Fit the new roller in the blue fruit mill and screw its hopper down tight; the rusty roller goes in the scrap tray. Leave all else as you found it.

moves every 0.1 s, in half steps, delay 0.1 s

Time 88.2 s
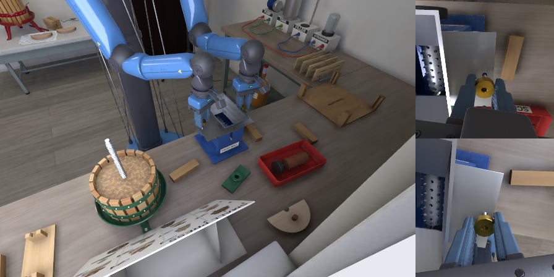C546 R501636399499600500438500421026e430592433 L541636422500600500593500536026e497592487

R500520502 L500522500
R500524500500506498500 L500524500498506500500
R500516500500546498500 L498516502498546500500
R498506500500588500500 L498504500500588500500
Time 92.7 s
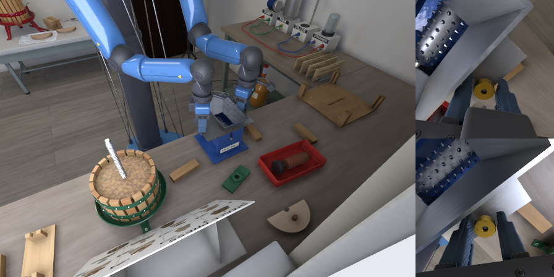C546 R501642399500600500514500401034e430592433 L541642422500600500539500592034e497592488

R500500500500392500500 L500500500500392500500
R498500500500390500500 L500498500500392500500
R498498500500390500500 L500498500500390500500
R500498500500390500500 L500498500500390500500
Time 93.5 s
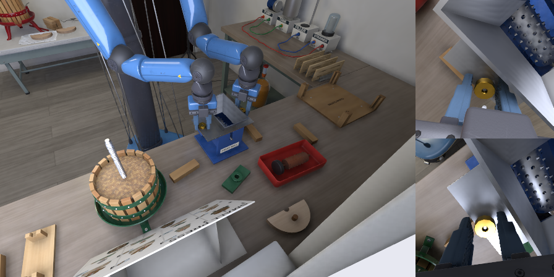C546 R501641399500600500597500523034e429592433 L542642422500600500405500530034e497592488

R498498500500390500500 L500498500500392500500
R498498500500390500500 L500500500500390500500
R500500502500390500500 L500500500500390500500
R500500502500392500500 L500500500500392500500
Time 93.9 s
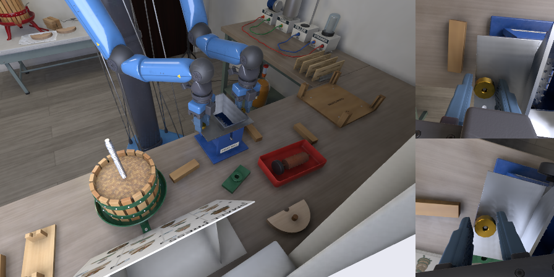C546 R501641399500600500548500588034e429593433 L541641422500600500414500450034e497592488

R500500500500392500500 L500498500500392500500
R500498500500390500500 L498498500500390500500
R500498500498390500500 L498498500500390500500
R500498500498390500500 L500500500500390500500
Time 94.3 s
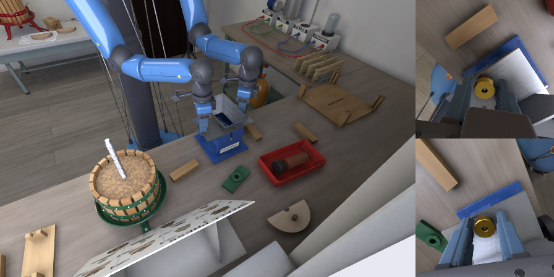C546 R501641399500600500468500595034e429592433 L541641422500600500479500402034e497592488

R500500500500392500500 L500500500500390500500
R500500500500392500500 L500498500500392500500
R500500500500390500500 L500498500498392500500
R500498502500390500500 L500498500498390500500
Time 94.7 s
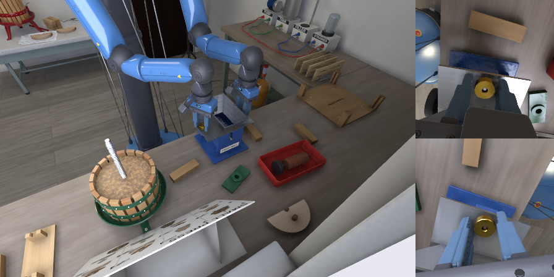C546 R501641399500600500408500540034e429592433 L541641422500600500558501419034e497592488

R498498502500392500500 L500500502500390500500
R498498500500392500500 L500500502500392500500
R500500500500390500500 L498500500500392500500
R500500500500398500500 L498500500500398500500
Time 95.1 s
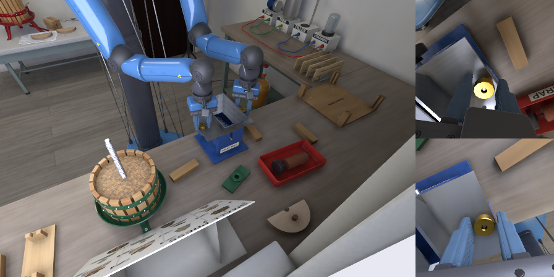C546 R501641399500600500409500459034e430592433 L542641422500600500599500488034e497592488

R500500500500436500500 L500500500500436500500
L500498500500478500500
hold
R500498500500500500466 L500500500500500500466
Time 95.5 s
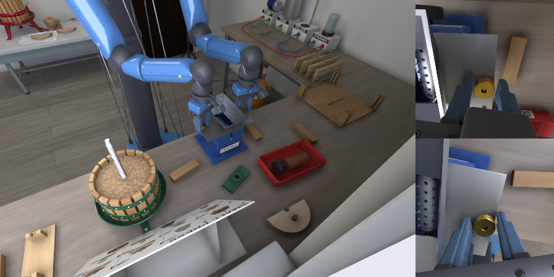C546 R501641399500600500439500421034e430592433 L541641422500600500593500537034e497592488

L500500500
hold
hold
hold
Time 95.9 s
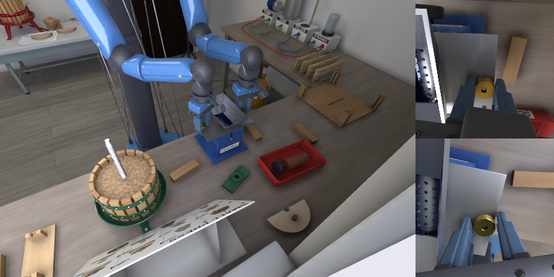C546 R501641399499600500439500421034e430592433 L541641422500600500593500537027e497592488

hold
R500500500500508498500 L500498500500508500500
R500500500500546498500 L500500500500546500500
R500500500500588500500 L500500500500588500500
